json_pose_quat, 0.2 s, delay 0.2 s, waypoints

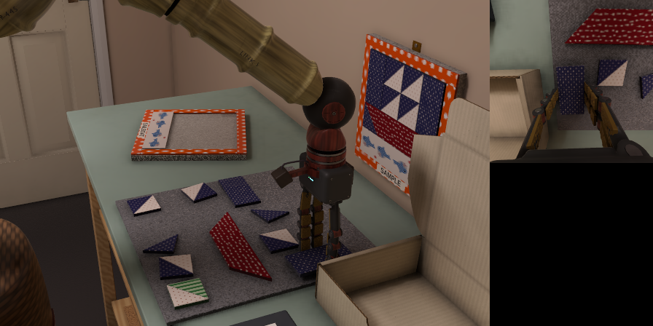R 674 -178 39, 2 -1 -100, -10 100 -1, 56. Base. Camera 271 -937 653, 29 84 -46, 95 -32 0
{"arm": {"position": [0.674, -0.178, 0.039], "rotation": [0.007, -0.049, 0.999, -0.005], "gripper": 0.056}, "base": [0.000, 0.000, 0.000]}

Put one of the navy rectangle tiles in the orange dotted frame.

{"arm": {"position": [0.671, -0.144, 0.096], "rotation": [0.089, -0.036, 0.995, -0.024], "gripper": 0.046}}
